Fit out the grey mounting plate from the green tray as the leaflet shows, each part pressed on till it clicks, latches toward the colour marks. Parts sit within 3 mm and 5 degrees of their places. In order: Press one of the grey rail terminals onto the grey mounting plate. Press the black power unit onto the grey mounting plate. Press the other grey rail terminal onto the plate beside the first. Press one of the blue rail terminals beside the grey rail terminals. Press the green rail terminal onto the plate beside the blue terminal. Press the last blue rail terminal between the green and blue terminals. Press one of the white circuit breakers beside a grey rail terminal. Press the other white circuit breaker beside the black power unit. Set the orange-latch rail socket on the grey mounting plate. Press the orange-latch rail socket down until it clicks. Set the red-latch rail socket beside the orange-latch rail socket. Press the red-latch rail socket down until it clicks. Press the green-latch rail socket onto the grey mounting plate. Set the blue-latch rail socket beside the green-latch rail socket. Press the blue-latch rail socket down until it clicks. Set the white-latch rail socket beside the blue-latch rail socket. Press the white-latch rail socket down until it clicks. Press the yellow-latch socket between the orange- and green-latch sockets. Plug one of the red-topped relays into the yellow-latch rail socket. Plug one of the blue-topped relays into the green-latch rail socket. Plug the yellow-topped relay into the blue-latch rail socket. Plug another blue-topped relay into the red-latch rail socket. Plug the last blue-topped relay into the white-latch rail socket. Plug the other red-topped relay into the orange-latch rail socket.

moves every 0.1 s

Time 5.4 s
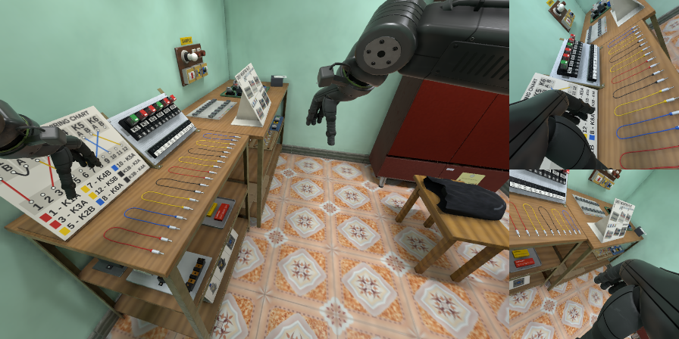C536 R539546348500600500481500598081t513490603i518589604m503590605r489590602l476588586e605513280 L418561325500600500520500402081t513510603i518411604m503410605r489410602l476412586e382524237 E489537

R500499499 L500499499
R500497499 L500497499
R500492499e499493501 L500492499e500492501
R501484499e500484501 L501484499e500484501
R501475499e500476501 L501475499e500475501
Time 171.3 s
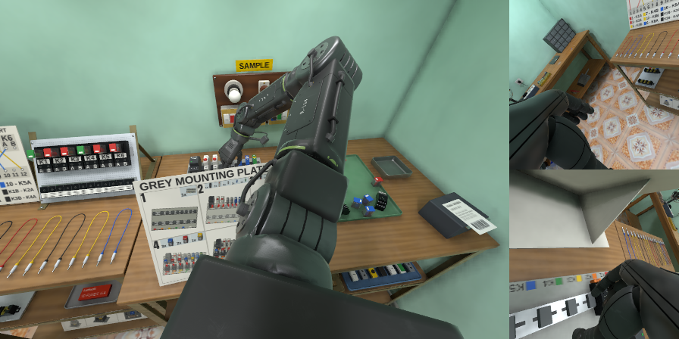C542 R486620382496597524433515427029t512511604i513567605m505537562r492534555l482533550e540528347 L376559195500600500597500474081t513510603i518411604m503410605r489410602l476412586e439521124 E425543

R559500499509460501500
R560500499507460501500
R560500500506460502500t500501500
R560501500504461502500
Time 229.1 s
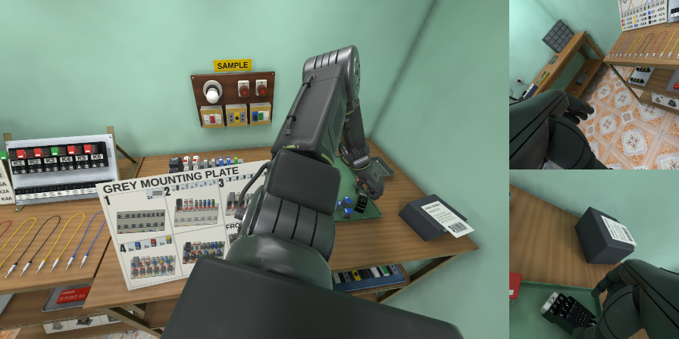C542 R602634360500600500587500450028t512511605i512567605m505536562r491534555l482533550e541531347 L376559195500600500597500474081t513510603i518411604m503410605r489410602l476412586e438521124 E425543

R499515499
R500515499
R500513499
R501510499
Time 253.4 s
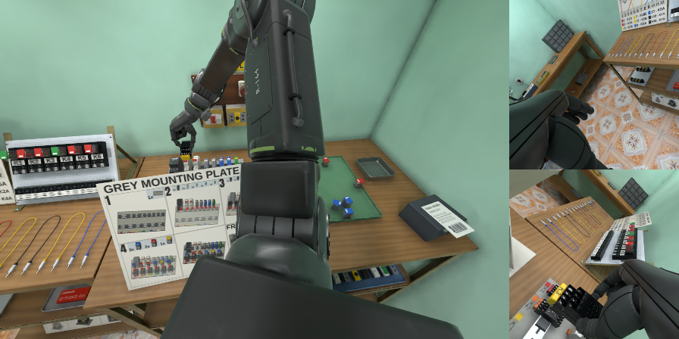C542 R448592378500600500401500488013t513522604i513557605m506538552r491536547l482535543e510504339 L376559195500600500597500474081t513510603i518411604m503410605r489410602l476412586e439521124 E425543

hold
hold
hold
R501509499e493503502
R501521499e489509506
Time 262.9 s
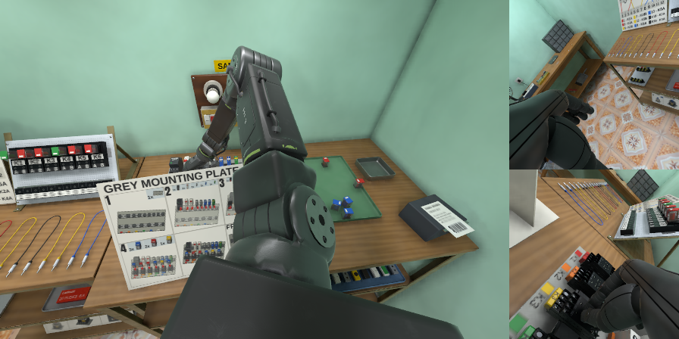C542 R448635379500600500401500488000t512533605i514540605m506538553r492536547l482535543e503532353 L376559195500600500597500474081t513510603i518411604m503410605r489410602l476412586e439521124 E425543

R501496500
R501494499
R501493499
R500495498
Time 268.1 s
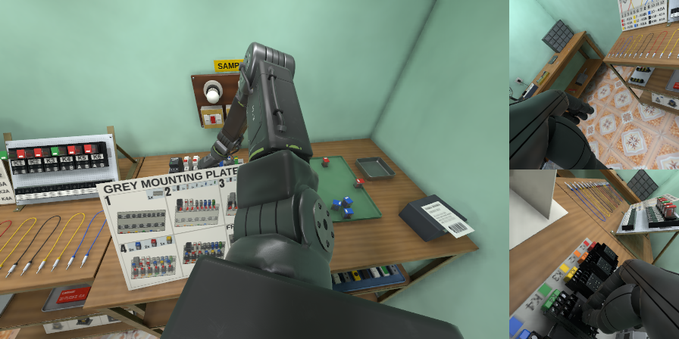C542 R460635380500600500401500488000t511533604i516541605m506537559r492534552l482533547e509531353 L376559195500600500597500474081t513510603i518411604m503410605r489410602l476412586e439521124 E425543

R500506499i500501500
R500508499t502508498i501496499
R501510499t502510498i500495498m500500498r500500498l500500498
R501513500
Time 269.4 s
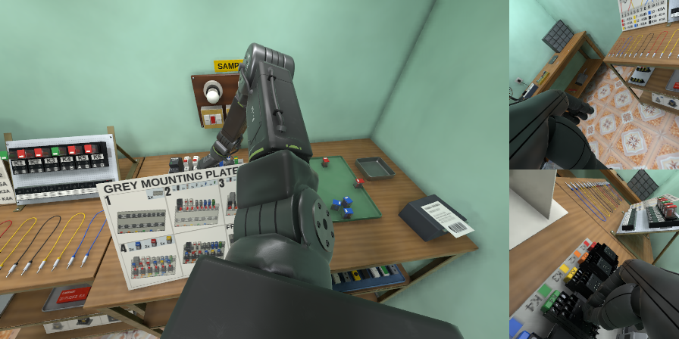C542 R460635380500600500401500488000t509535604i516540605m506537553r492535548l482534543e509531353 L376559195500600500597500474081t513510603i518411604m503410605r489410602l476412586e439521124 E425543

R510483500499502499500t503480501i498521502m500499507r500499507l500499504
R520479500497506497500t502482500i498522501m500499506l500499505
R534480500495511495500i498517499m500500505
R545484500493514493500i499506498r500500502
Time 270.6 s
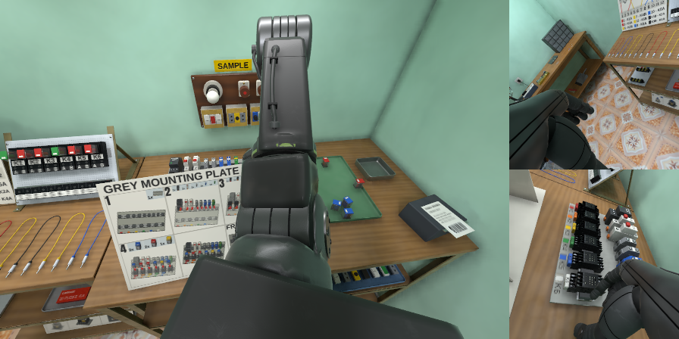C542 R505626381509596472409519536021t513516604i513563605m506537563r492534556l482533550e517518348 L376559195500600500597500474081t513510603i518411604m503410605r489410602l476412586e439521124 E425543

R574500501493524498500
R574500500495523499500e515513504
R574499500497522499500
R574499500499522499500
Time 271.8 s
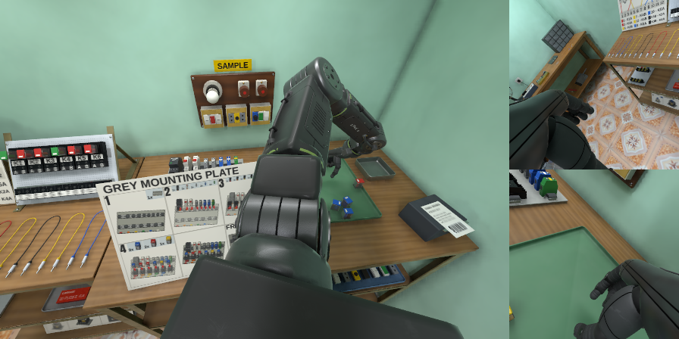C542 R572626381490597477455517588021t513516604i513563605m506537563r492534556l482533550e534539352 L376559195500600500597500474081t513510603i518411604m503410605r489410602l476412586e438521124 E425543

R567502499512520493500
R565503499512519492500
R560504498511518492500e517545494
R554506498510516492500
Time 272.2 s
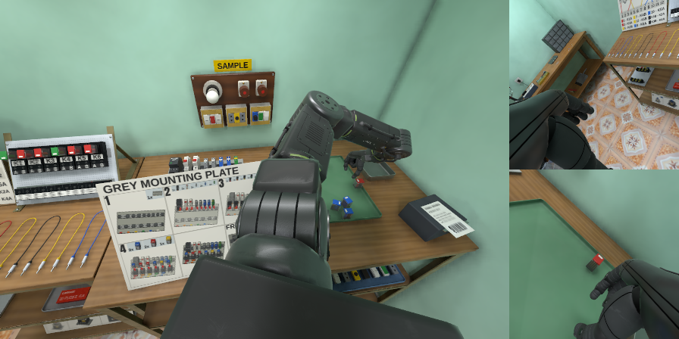C542 R595627382494599492478507597021t513516604i513563605m506537563r492534556l482533550e539556351 L376559195500600500597500474081t513510603i518411604m503410605r489410602l476412586e438521124 E425543

R542509497508513493500
R530513497506509495500
R516512498504505497500
Re505503497
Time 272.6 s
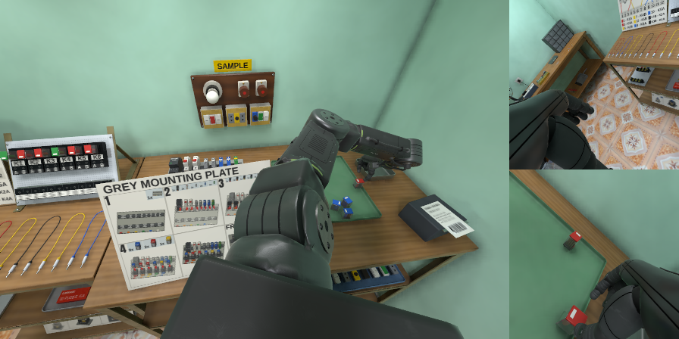C542 R606630381499600499489501599021t513516604i513563605m506537563r492534556l482533550e544563348 L376559195500600500597500474081t513510603i518411604m503410605r489410602l476412586e438521124 E425543

hold
hold
hold
hold
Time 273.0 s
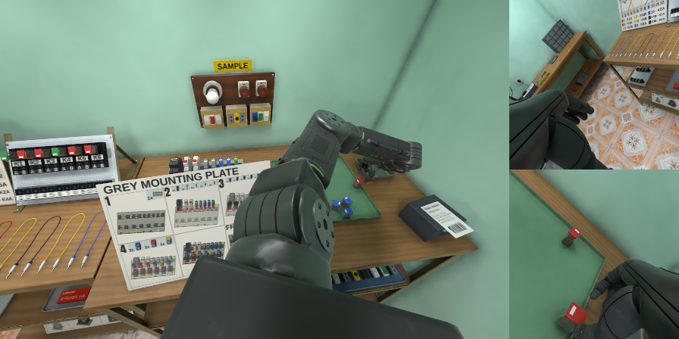C542 R607632381500600500490500600021t513516604i513563605m506537563r492534556l482533550e544563348 L376559195500600500597500474081t513510603i518411604m503410605r489410602l476412586e438521124 E425543

hold
R500505499
R500511499
R500516498
R500517498
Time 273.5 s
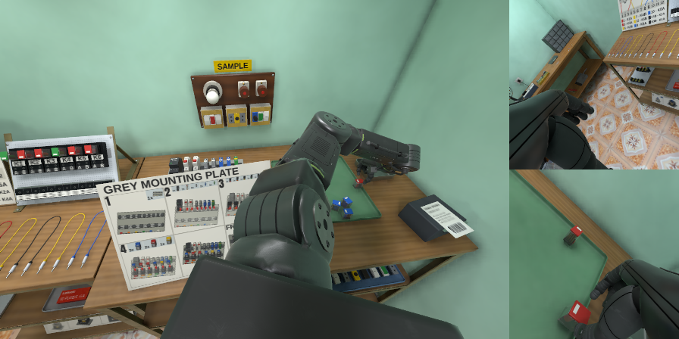C542 R607634381500600500490500600021t513516604i513563605m506537563r492534556l482533550e545565347 L376559195500600500597500474081t513510603i518411604m503410605r489410602l476412586e438521124 E425543

R500516499
R500512499
R500508499
hold
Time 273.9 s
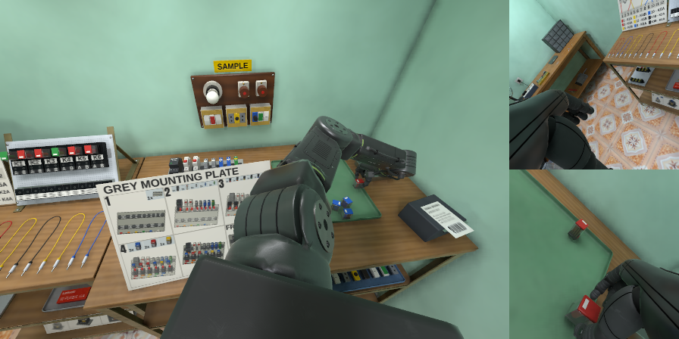C542 R607639381500600500490500600021t513516604i513563605m506537563r492534556l482533550e546567346 L376559195500600500597500474081t513510603i518411604m503410605r489410602l476412586e438521124 E425543

hold
hold
hold
Rt500504500i500496500
hold
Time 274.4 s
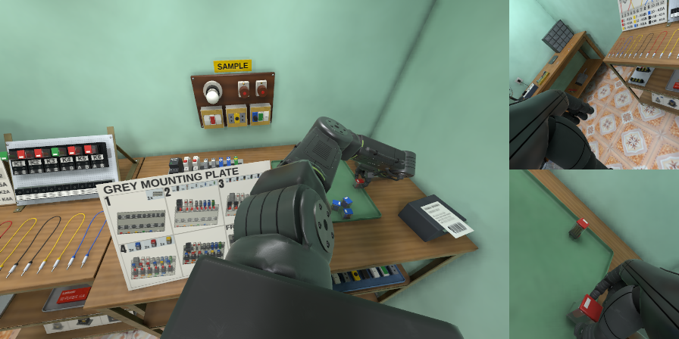C542 R607639381500600500490500600019t513518604i513561605m506537563r492534556l482533550e546567346 L376559195500600500597500474081t513510603i518411604m503410605r489410602l476412586e438521124 E425543

Rt500504500i500496500
Rt500504500i500496500
Ri500496500
Rt500503500i500496500
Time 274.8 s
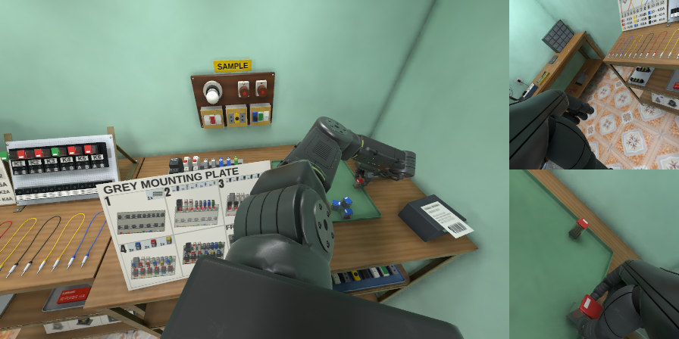C542 R607639381500600500490500600012t513522604i513556605m506537563r492534556l482533550e546567346 L376559195500600500597500474081t513510603i518411604m503410605r489410602l476412586e438521124 E425543

Rt500503500i500496500
Rt500503500i500496500
Rt500499500i499500500
Rt500507498i501493498m500500499r500500499
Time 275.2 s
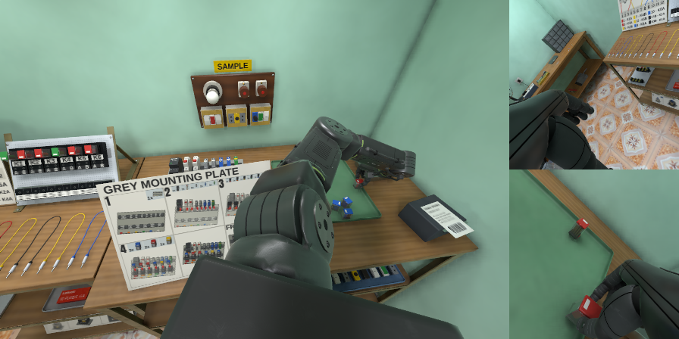C542 R607639381500600500490500600011t513522604i513555606m506537563r492534556l482533550e546567346 L376559195500600500597500474081t513510603i518411604m503410605r489410602l476412586e438521124 E425543

Rt501515496i502485495m500500497r500500497l501500498
Rt502520493i504480492
R501496499i503481493m500500497
R501490499t502520493i503480492m500500497r500500498l501500498
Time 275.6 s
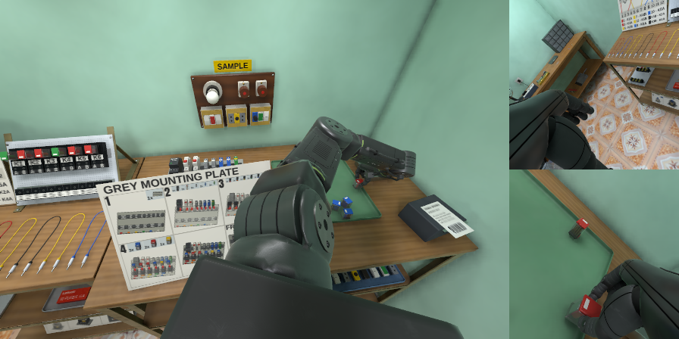C542 R607639381500600500490500600008t513525604i514553605m506537559r492534553l482533548e546567346 L376559195500600500597500474081t513510603i518411604m503410605r489410602l476412586e438521124 E425543

R499481500r500500498
R495471501500499500500m500500497r500500498l500500498
R485467504500496500500
R470466510500491500500t506519494m500500497r500500498l500500498
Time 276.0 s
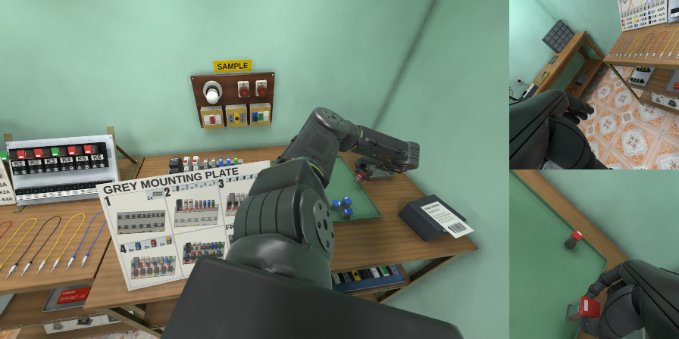C542 R605631382500600500488500599007t510525604i520552605m506537556r492534551l482533546e543562348 L376559195500600500597500474081t513510603i518411604m503410605r489410602l476412586e438521124 E425543

R454472515500486500500
R442478518500482500500t508519493m500500498r500500498l500501498
R434484520500480501500e467459510
R431489520499479501500t508520493i497480491m500501498r500501499e468460506
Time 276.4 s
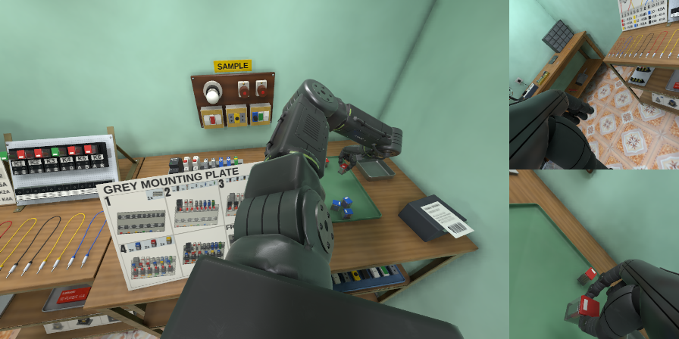C542 R587624388501600501470499595007t512525604i520552605m506537554r492534549l482534544e534548353 L376559195500600500597500474081t513510603i518411604m503410605r489410602l476412586e438521124 E425543

R429493519499478501500
R428496518499478501500
R427497516500477501500t508520493i495479491r499501499l500501499
R427498514500478501500
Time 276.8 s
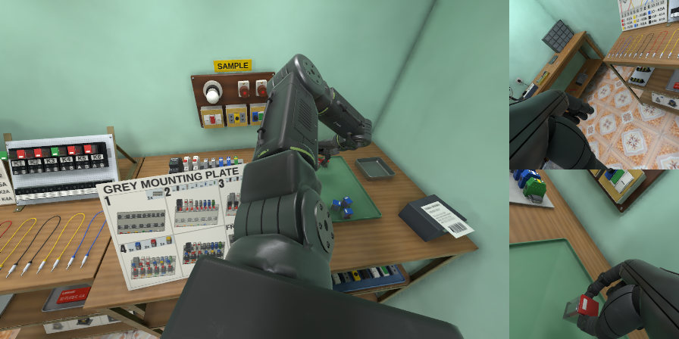C542 R564623394500600500448500586008t515525604i519552605m506538552r492535548l482535543e525537353 L376559195500600500597500474081t513510603i518411604m503410605r489410602l476412586e438521124 E425543

R426498511500477501500
R426498509500478500500i500480491r500501499
R426498506499478500500i500482492
R426498503500478500500t499521493i498481492
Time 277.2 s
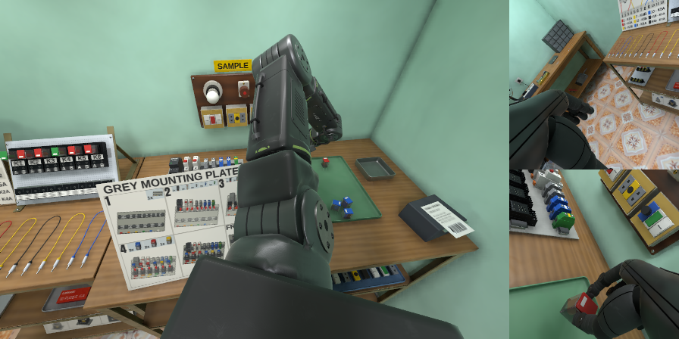C542 R541623397501600500429500571008t520524604i516552605m506538552r491536547l482535543e517529352 L376559195500600500597500474081t513510603i518411604m503410605r489410602l476412586e438521124 E425543

R426499500500478501500i497480491
R426499497500478501500t499520493i503483494
R427499494500478501500i501481492e476487494
R427498492500478501500i495479490e474489494
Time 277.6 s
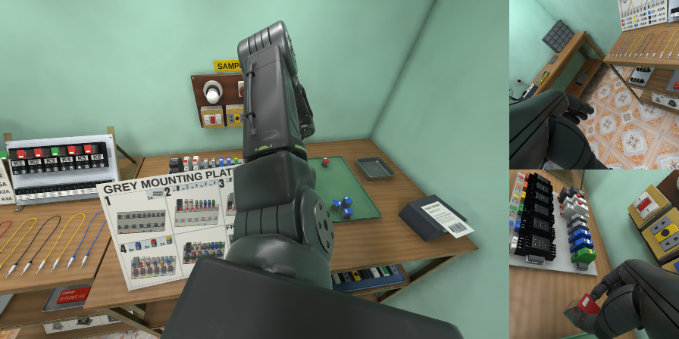C542 R517623397500600501414500552008t518525604i514553605m506538552r492536547l482535543e510523350 L376559195500600500597500474081t513510603i518411604m503410605r489410602l476412586e438521124 E425543

R427499489499479501500i501481492
R427499487499479501500
R428499484500479500500
R428498482500480500500t498520493i503482493
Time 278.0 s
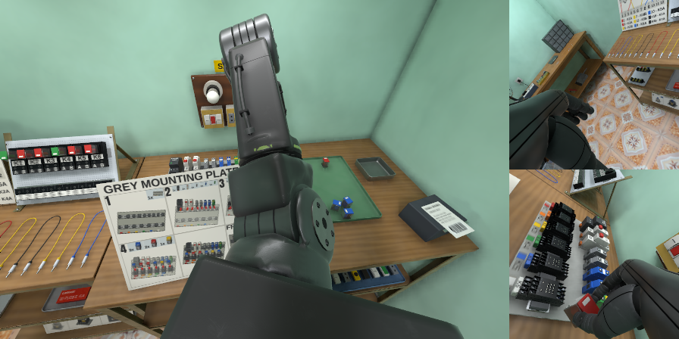C542 R494623393500600500405500530008t520525604i513552605m506538552r492536547l482535543e502520348 L376559195500600500597500474081t513510603i518411604m503410605r489410602l476412586e439521124 E425543

R429499481500480500500e472496492
R430499479500480501500
R430500478500480501500e479499494
R430501477500481501500t497520493e486501497
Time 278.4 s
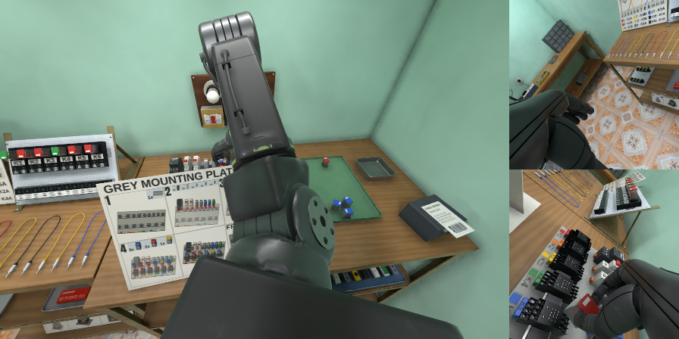C542 R471623387501600500400500509008t519525604i513552605m506538552r492536547l482535543e494518346 L376559195500600500597500474081t513510603i518411604m503410605r489410602l476412586e439521124 E425543

R434502478500482501500e489504499
R440503479500483501500e490508501
R452506483500486501500e491511502
R466510488500490501500e492514504
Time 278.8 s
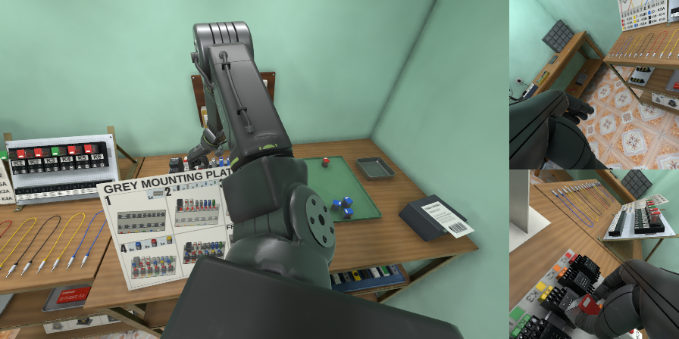C542 R453624381500600500400500492008t517525604i513553605m506538552r492536547l482535543e490520345 L376559195500600500597500474081t513510603i518411604m503410605r489410602l476412586e439521124 E425543

R481511493e495513504
R492508497t498519493i504481492e497509503
Re499505502
hold
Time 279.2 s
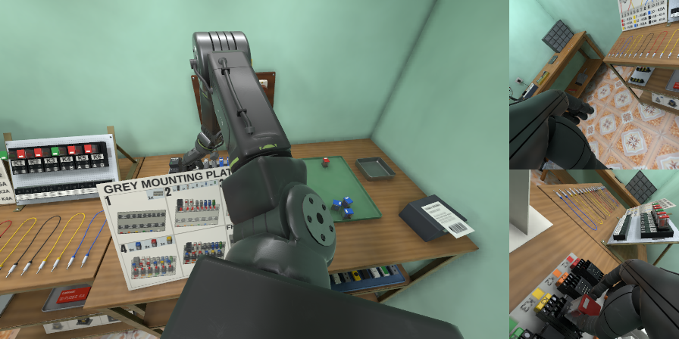C542 R448628379500600500401500487008t513525604i517553605m506538552r492536547l482535543e489523346 L377559195500600500597500474081t513510603i518411604m503410605r489410602l476412586e439521124 E425543

R500499499
hold
Rt505519493i499480492
R501500499501502501500
